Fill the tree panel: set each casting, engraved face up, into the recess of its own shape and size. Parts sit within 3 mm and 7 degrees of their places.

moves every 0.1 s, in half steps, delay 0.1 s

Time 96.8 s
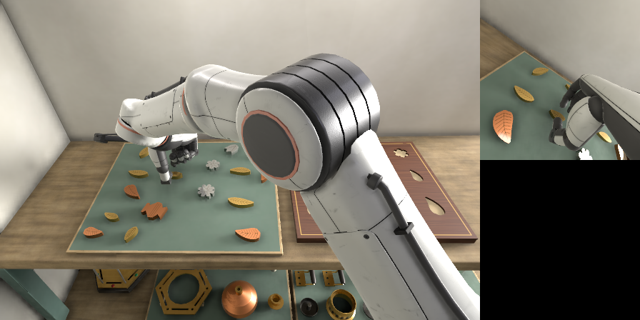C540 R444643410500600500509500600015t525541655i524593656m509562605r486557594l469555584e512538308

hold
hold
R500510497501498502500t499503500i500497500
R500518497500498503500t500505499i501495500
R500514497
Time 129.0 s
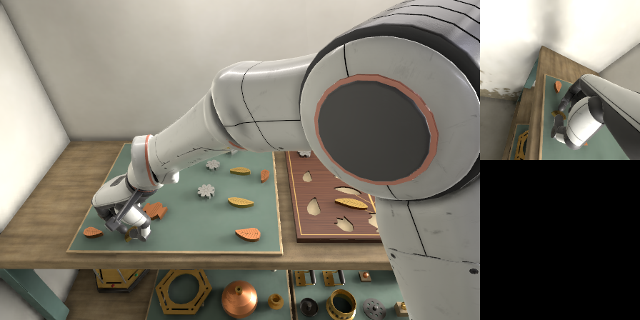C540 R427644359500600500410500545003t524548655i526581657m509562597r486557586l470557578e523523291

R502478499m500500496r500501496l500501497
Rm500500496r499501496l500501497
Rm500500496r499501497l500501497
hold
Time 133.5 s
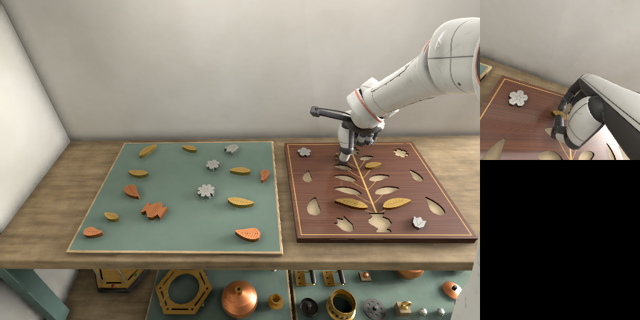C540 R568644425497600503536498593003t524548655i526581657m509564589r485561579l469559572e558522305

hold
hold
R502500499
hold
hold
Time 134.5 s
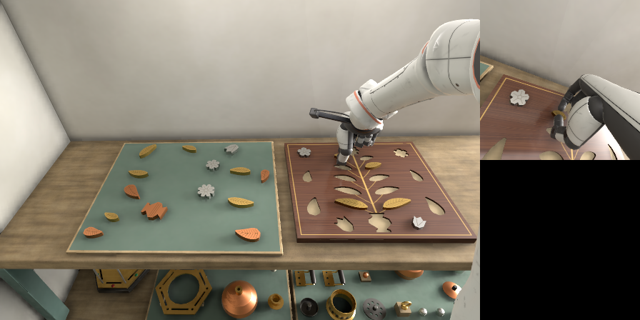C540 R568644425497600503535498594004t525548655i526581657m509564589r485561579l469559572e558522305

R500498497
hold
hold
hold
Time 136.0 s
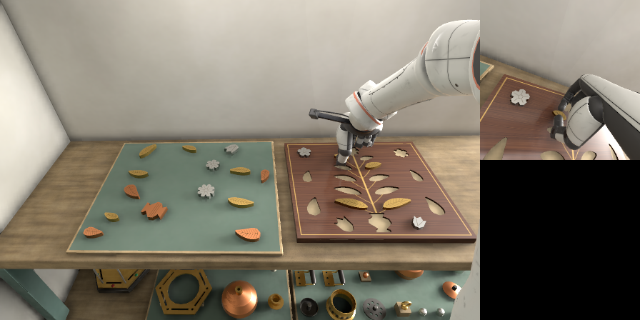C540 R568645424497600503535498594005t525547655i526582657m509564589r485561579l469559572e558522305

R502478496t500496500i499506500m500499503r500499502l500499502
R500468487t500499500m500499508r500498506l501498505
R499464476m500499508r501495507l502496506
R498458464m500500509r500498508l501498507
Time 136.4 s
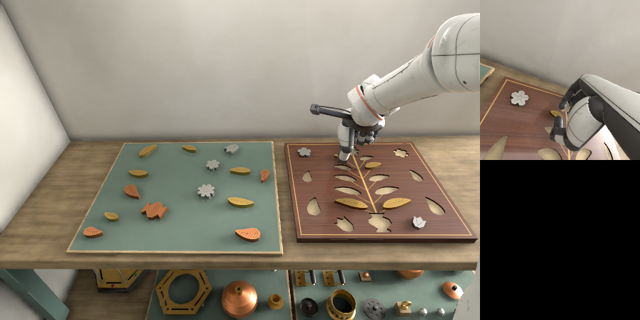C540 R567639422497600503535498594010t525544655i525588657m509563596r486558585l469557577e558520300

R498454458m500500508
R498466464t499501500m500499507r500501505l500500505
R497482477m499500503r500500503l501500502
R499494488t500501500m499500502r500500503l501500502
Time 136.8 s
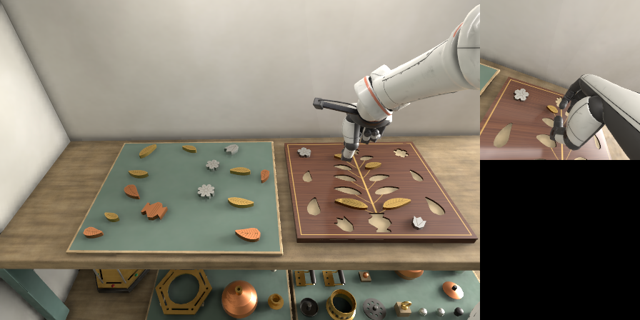C540 R567632415497600504535498594008t524545655i525588657m509562604r486558592l469556583e557516291

Rl501500502
Rr500500502
R502498499m500500501
hold
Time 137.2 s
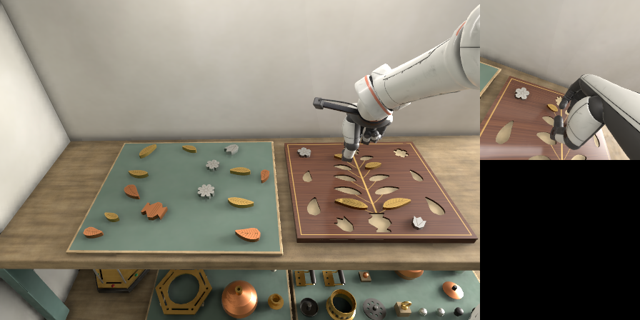C540 R567632414497600503535498594008t524546655i525588657m509562605r486558594l470556585e557516291

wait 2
Rt505502501i499504502m500500502
Rt534519502i498524511m499501520r500498506l500499502
Rt559543491i501567510m497542565r498512549l500499519
Rt559564472i511599484m496616562r491572576l489530556
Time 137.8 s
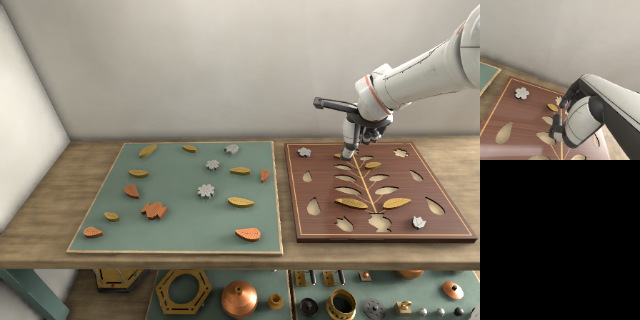C540 R567632414497600503535498594006t547556658i523605666m508561620r486556599l470555587e557516291

Rt530573456i510577475m499643518r490635543l475590552
Rt493563456i511536479m501603477r492624498l469613512
Rt486535475i506513488m501540476l481581481
Rt491511492i502501499m500507494r500516488l495530482
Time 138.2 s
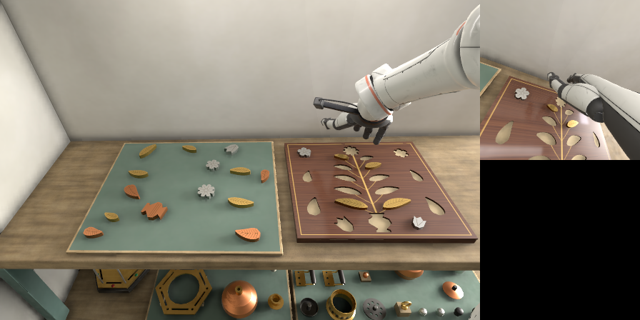C540 R567632415497600503535498594039t588641609i535695646m506707655r475690653l442655637e557516291

Rt500489509i492471523m499470519r501491506l500503498
Rt493469518i487422540m499403522r503439523l503475516
Rt477450518i489388529m502364474r508379496l517415514
Rt458439502i497404508m504394434r509382443l526393470
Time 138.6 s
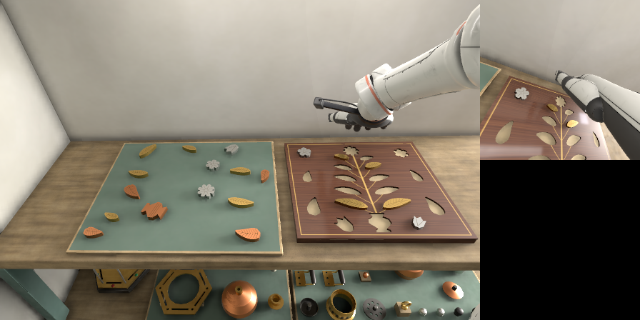C540 R567632414497600503535498594000t578625622i525645678m505638678r478653668l443651639e557516291

Rt460450491i501447495m504455435r506432431l521422442
Rt472468490i502481495r503483457l513474453
Rt488490494r501498489
Rt495497497i500498499r500500492l501500493
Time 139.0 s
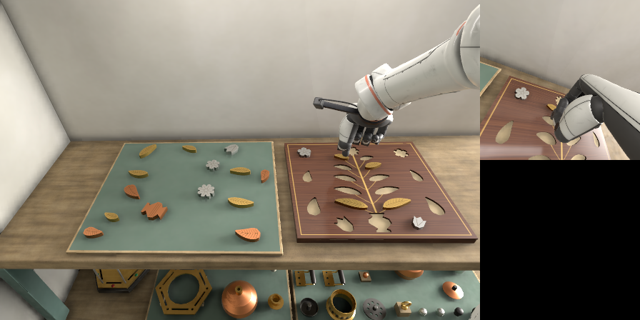C540 R567632414497600503535498594000t534565617i524569677m509562606r486556601l468554591e557516291

R490496503501502502500t497497498i500498500r500501493l500501494
R469488516501508504500i500497499
R440486531503514508500i500498500
R410488544504520512500i500501501
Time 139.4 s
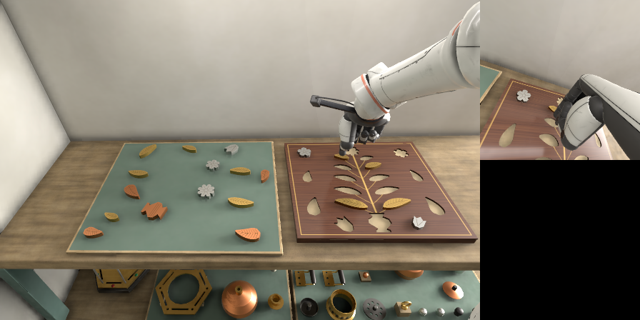C540 R562630417495600504539498592000t530563614i525566676m509562606r486557594l468555585e555517293

R389492550505524514500
R385492551508524514500
R384494546511524514500
R382496543511526514500
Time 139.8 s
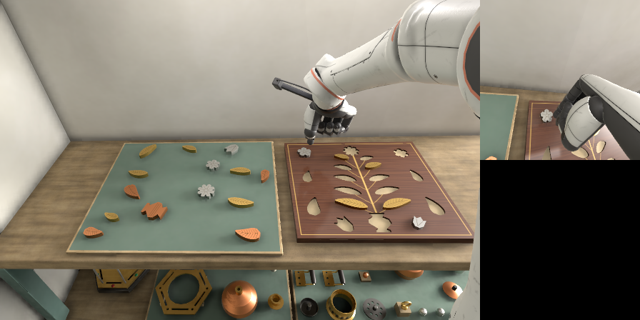C540 R538629429486598510555499584000t529562614i525567677m509562606r486557594l468555585e548521302

R382500537511528514500
R382500533512528516500
R378502528514528515500
R375504525515528513500
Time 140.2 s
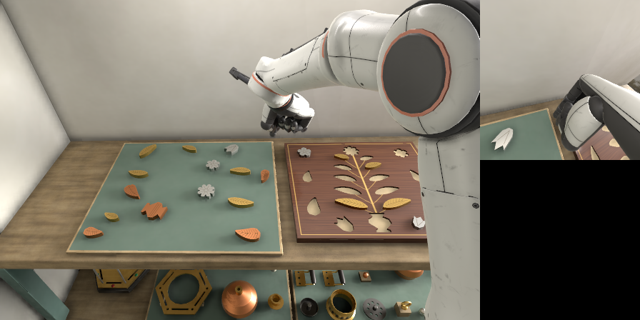C540 R511629438479595522571500570000t529562614i525567676m509562606r486557594l468555585e536528310

R375508521515528513500
R377510514517528512500
R373512509517528512500
R381514503517528509500
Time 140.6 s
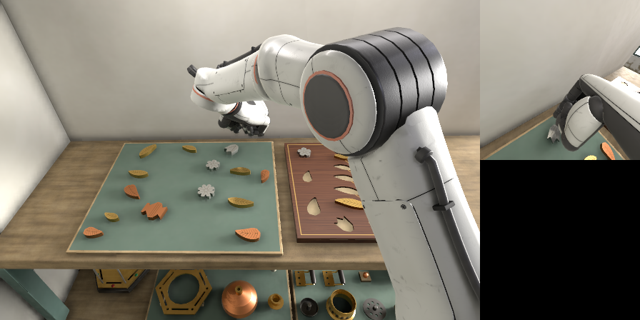C540 R483631443477590538585500553000t529562614i525567676m509562606r486557594l468555585e520539317

R393514499517526509500
R408516495515520509500
R435514494509514505500
R450514493508512504500
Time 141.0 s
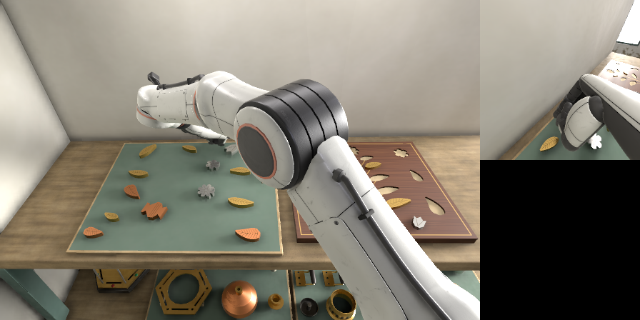C540 R461634444480584551593501536000t529562614i525567676m509562606r486557594l468555585e507553320

R466516496507508502500
R478516497504504502500
R490512497
R498504497501500502500
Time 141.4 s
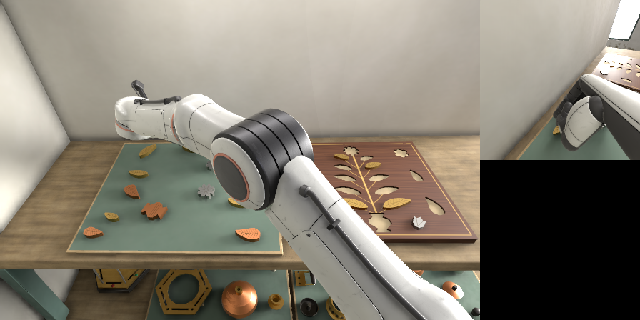C540 R454638444482582555595501530000t529562614i525567676m509562606r486557594l468555585e502560321

hold
hold
hold
hold
R500510500
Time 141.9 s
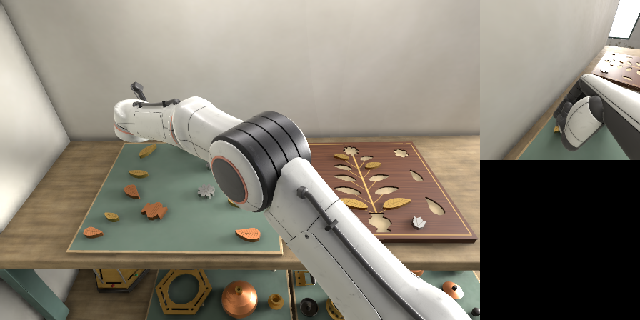C540 R454639444482581555595501531000t529562614i525567676m509562606r486557594l468555585e502560321

R500522500
R500522500503500500500
R502508499503498500500
R500502490
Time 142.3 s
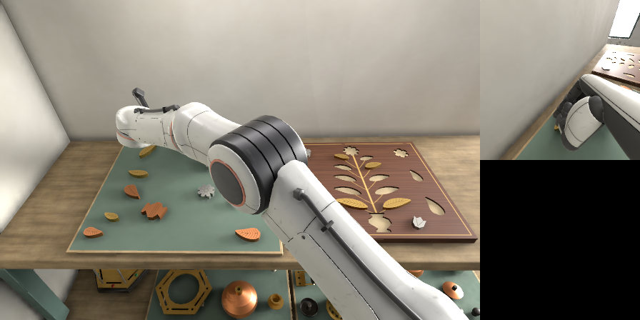C540 R453643444481581556595501531000t529562614i525567676m509562606r486557594l468555585e501562321

R499500483500500500500
R494496472
R492496466
R490496465
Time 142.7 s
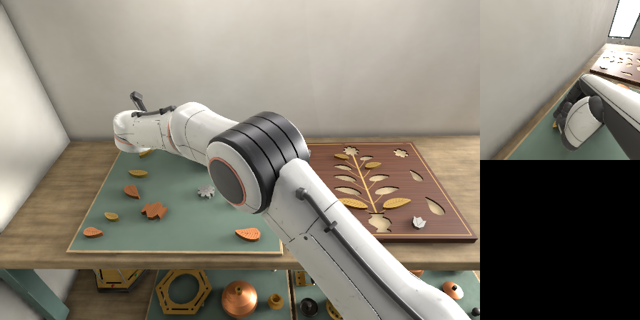C540 R452643439481581556595501531000t529562614i525567676m509562606r486557594l468555585e501558319

R492498463
R492498463
R492498463
R495496471
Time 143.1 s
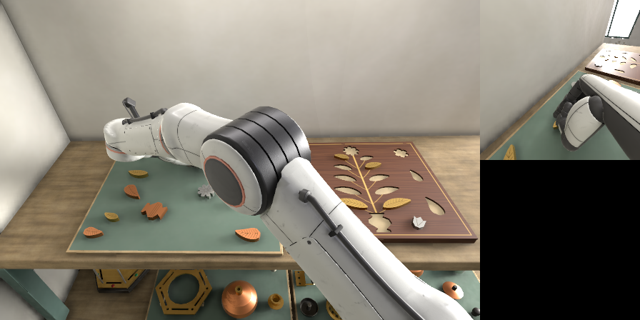C540 R450643432481581556595501531000t529562614i525567676m509562606r486557594l468555585e501554315

R497498480
R498494491
R502488499i499502501
R504468502i499501500
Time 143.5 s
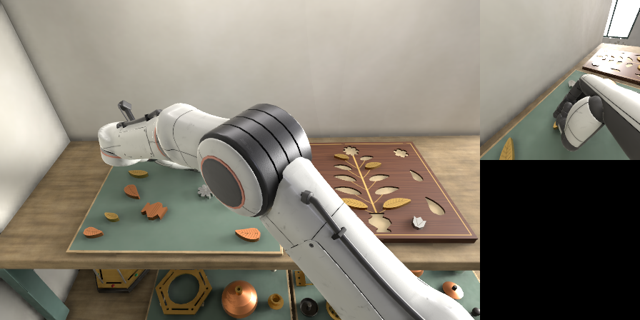C540 R449642429481581556595501531000t529562614i525567677m509562606r486557594l468555585e501553314

R503452500i500501500
R502462499
Ri500499500
Ri500500501
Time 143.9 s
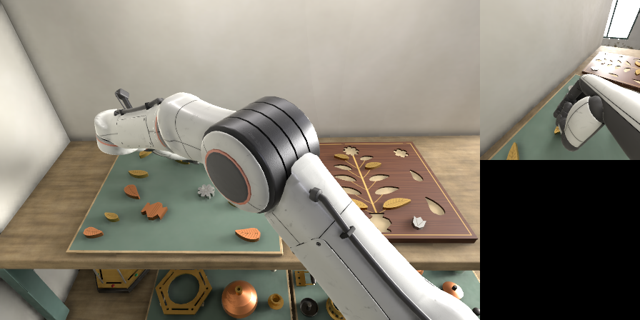C540 R450636430481581556595501531000t529562614i524568677m509562606r486557594l468555585e502551313

hold
hold
R502484499
R502472499
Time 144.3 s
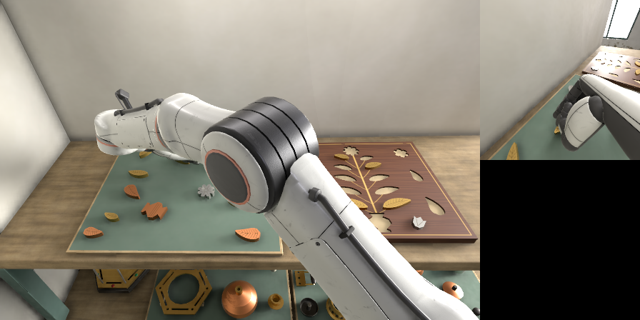C540 R450635430481581556595501531000t529562614i525566676m509562606r486557594l468555585e502551313

R500476497
R500492497
hold
hold
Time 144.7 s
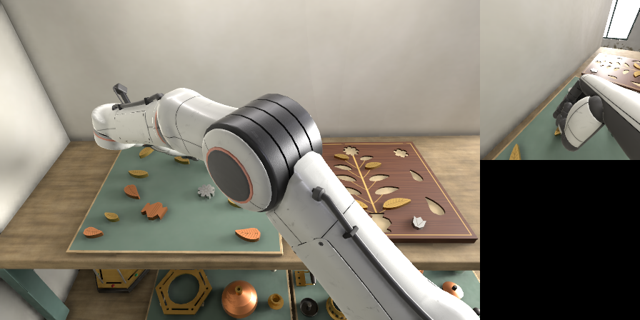C540 R449632430481581556595501531000t529562614i525566676m509562606r486557594l468555585e502550312

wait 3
Rt501501503i499506502
Rt500499522i497526506
Rt496477552i496553506
Rt492437557i497565500l501500500
Rt493430536i499556495
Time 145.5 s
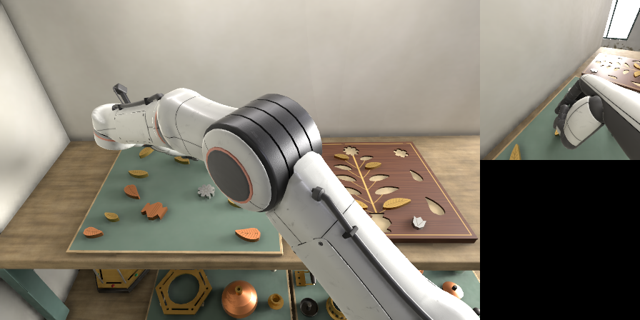C540 R449632430481581556595501531010t527551655i521603683m509562606r486557594l468555585e502550312

Rt496449509i500534493l501500500
Rt499478497
Rt500492498
hold
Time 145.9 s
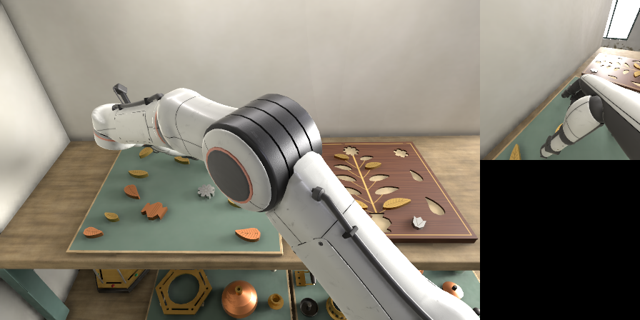C540 R449632430481581556595501531094t522487676i521644678m509562606r486557594l469555585e502550312

hold
hold
R502496499497498500500t500505501i500497500
R502496499496494498500t500510501i500491500
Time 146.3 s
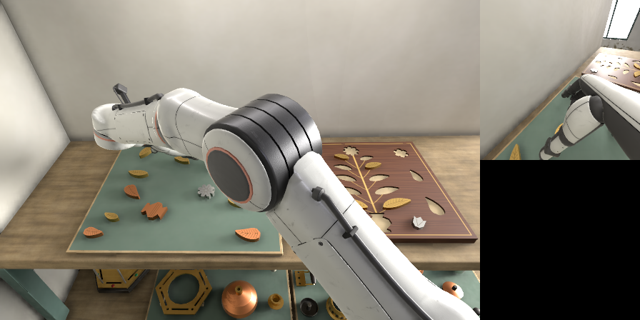C540 R449632430481581555595501532094t522486676i521642678m509562606r486557594l469555585e502550312

R502494499496490498500t500513501i500491500
R502496499493488498500t499513500i500493499
R502496499490488497500t499512500i500492499
R502500499490488497500t500512500i500490500
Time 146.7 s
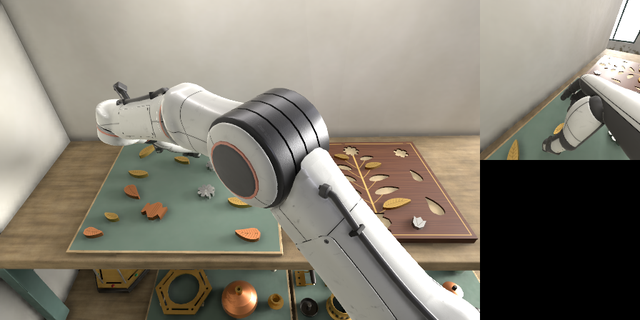C540 R449632429479585549592501539071t521503677i521630678m509562606r486557594l469555585e504548312

R503498500492486496500t500512500i500489500
R503498500492486496500t500511500i500488500
R502498499492488496500t500510500i500489497
R500498497492488496500t500509495i500489488
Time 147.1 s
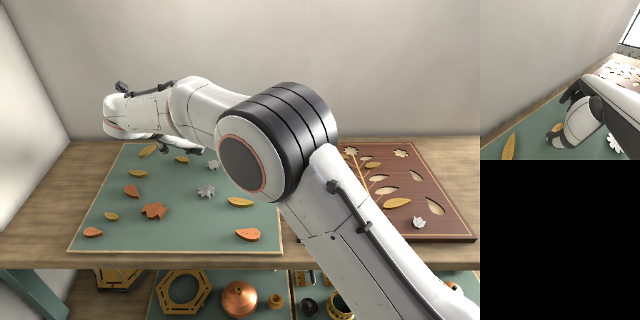C540 R449633429477588541588500548049t521517677i521614677m509562606r486557594l469555585e506546313

R500498497492486496500t500509488i502488479
R502498499492486496500t501509484i502490483
R502500499492488493500t500504490i502490491
R500500500492488493500t501505489i501491498
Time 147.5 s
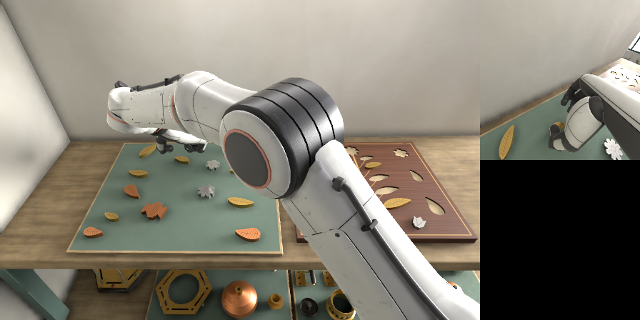C540 R449633429477591533582500557030t522529662i523599657m509562606r486557594l469555585e507546313

R500500500492486496500t502509493i501495500
R502500499492486496500t500502499i500499500
R500500497494488495500t500502500i500498499m500500498r500500499l501501499
R499502496494488495500t500498499i500498500m500501500r499500500l501500500
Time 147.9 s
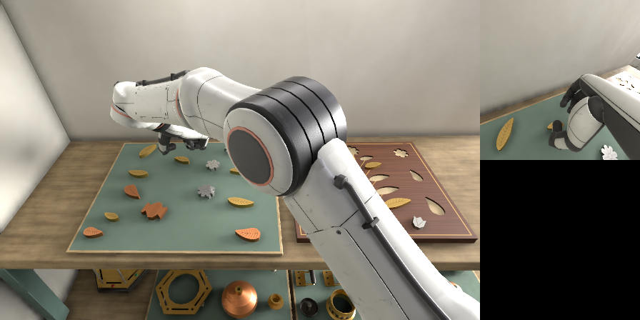C540 R449634429478594526576501565023t523533657i524594656m509562605r486557593l469555584e508546314

R500502497492486493500t501505497
R500502500494486492500t501501498i500498500m500500501r500500501
R499502498495488494500t501504498i501495498m500500498r500500498l500501498
R499502498494488495500t501505500i500500499m500499500r501500500l500501500
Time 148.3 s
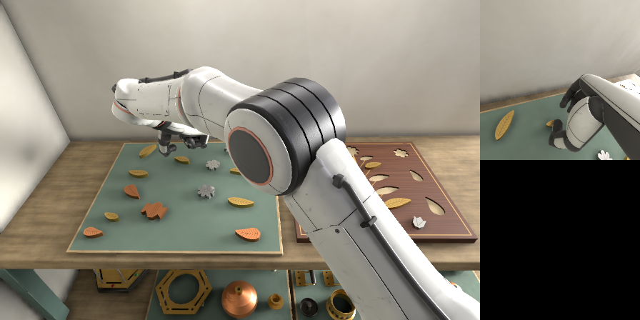C540 R448635428481596518569500572019t524536654i525591656m509562605r486557593l470555584e508547315

R499502498494488495500t500504500i500498500l501500500
R500504497495486494500t500501501i499502501m500500502r500500501l501500501
R500504497495486494500t500501500i500499500m500501500
R499502498495488494500i500502500m500501500
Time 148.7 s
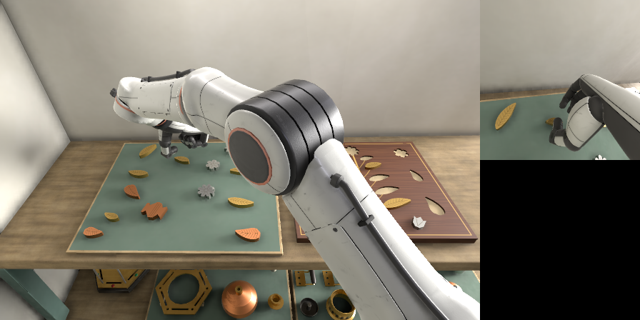C540 R448637428484598512562500579015t524540655i524591656m509562605r486557594l470556584e508547316

R498504497494488492500
R498506497494486492500
R498506497495486494500
R499506496497488492500
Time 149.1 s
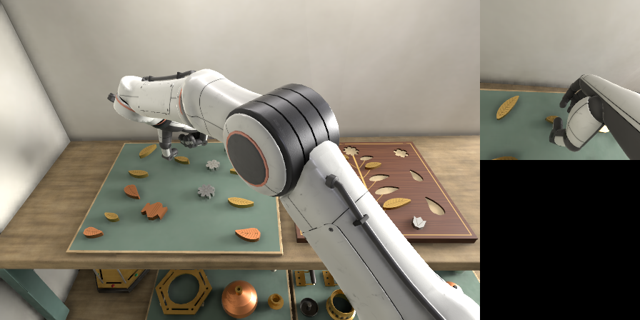C540 R448638427489599506554501584015t524541654i525592656m509562605r486557594l470556585e507549317

R499508496497488492500
R496508495497488492500
R498508497497488492500
R496508495495488494500
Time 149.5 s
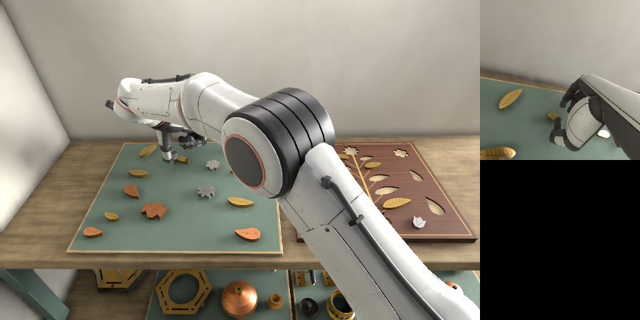C540 R447641427495600503546500589015t524541654i525592656m509562605r486557594l470556585e506551318

R499508496496492495500
R500506497499494496500
R499506496500494497500
R500504497499496498500
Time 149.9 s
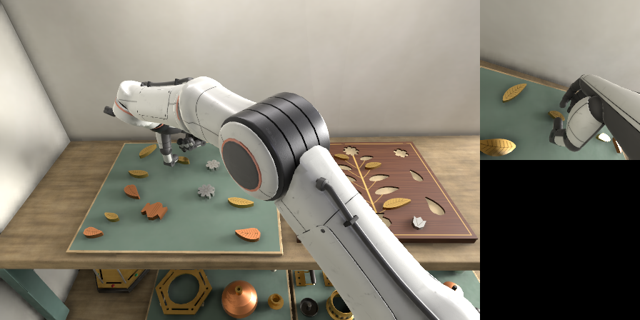C540 R447643426499600501540500591015t524541654i525592656m509562605r486557594l470556585e506552318

hold
hold
hold
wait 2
R502508499501496502500t500505500i500495500
